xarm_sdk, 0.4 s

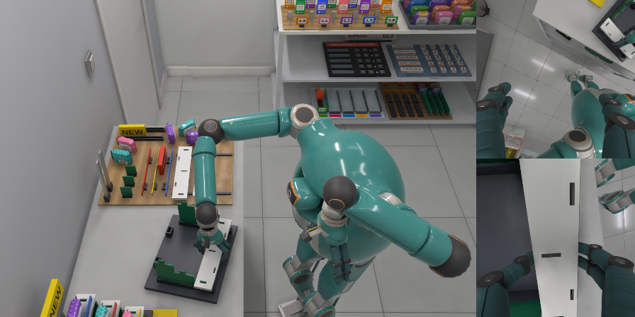R 450 -64 68, -4 2 -100, -80 60 4, 54, tips 0 -36 145, 12 36 146, -12 36 147. L 279 323 522, 0 0 -100, 0 -100 0, 126, tips 0 75 145, 12 -74 147, -12 -74 147. Base. Camera 721 831 1543, -26 -63 -73, -92 40 -1
right.set_servo_cartesian([449.8, -64.1, 67.9, 177.7, -0.6, -126.8])
right.set_gripper_position(367)
right.move_thumb(0.0, -35.6, 144.9)
right.move_index(11.5, 35.9, 146.4)
right.move_middle(-11.5, 35.9, 146.6)
left.set_servo_cartesian([278.9, 323.4, 522.0, 179.9, 0.0, -0.1])
left.set_gripper_position(850)
left.move_thumb(0.0, 75.1, 145.4)
left.move_index(11.5, -74.1, 146.5)
left.move_middle(-11.5, -74.1, 146.5)
base.move(0.0, 0.0, 0.0)

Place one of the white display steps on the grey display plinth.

right.set_servo_cartesian([449.8, -64.0, 66.6, 177.6, -0.6, -126.7])
right.set_gripper_position(447)
right.move_thumb(0.0, -41.8, 145.0)
right.move_index(11.5, 41.1, 146.4)
right.move_middle(-11.5, 41.1, 146.6)
left.set_servo_cartesian([279.1, 323.4, 522.1, 179.9, 0.0, -0.1])
